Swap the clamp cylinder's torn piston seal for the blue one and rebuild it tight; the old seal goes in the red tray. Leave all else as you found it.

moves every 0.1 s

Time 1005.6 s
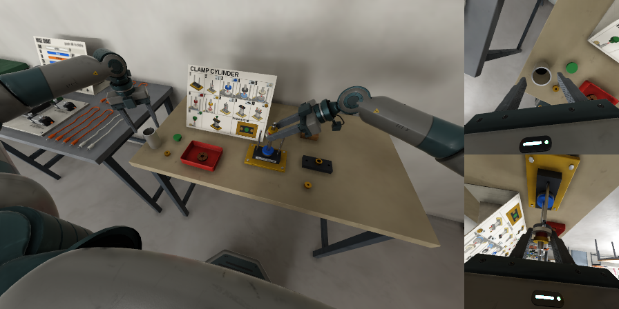C551 R534610362429567520473500404047e640568286 L403619381501600500592499538080e355551310 E516551

R501545499e497523497
R501544498e496525497
R500537499e496521498
R500527498e496516499
R500517499e497510500
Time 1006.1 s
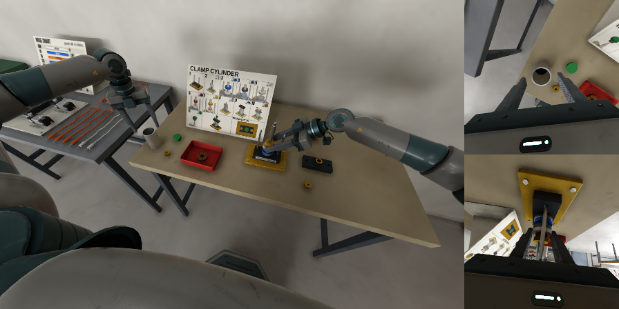C552 R535627362429567520473500404047e639577285 L403619381501600500592499538080e354551310 E516551

Re498506500
L501499498
R500500498
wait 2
R500500498500500500521
hold
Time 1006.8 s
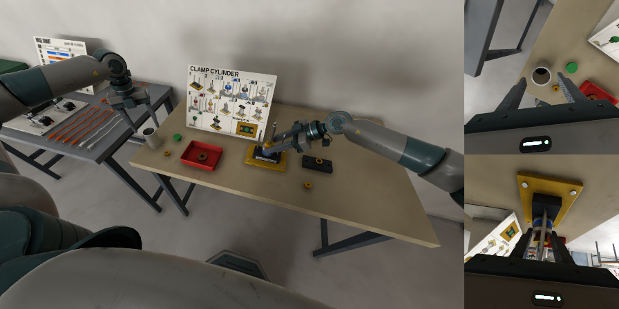C551 R535628362429567520473500404056e639578284 L403619381501600500592499538080e354551310 E516551

hold
hold
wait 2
R501492499
R501481499
R501472499
